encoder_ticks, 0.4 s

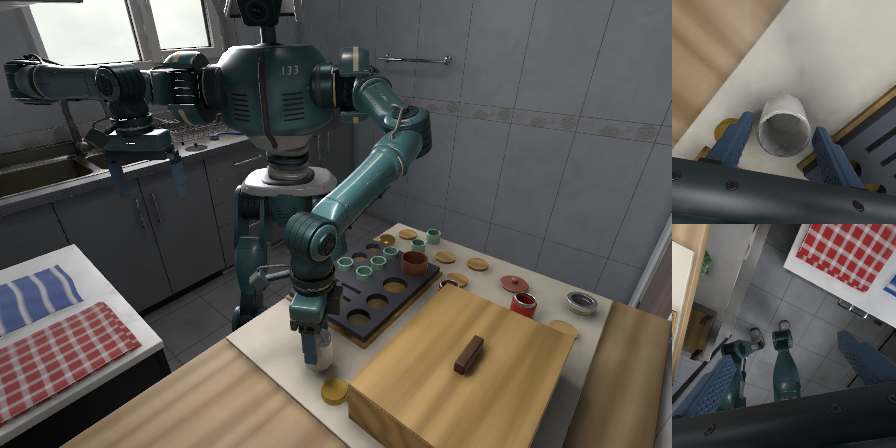R joints 105 55 -95 124 -79 92 -111, 367 -200 245, 0 0 -100, -1 -100 0, 110. L joints 82 19 -103 57 -87 73 -61, 582 146 58, -1 -1 -100, -99 17 0, 64. Torso joints 420. Base. Camera 1031 210 534, -87 -5 -48, -4 100 -3
3237,2673,971,3454,1147,3089,784,110,2986,2264,879,2699,1055,2883,1354,64,420,0,0,2048

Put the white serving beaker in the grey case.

3237,2673,970,3454,1147,3089,783,110,2973,2259,877,2685,1050,2871,1348,64,420,0,0,2048
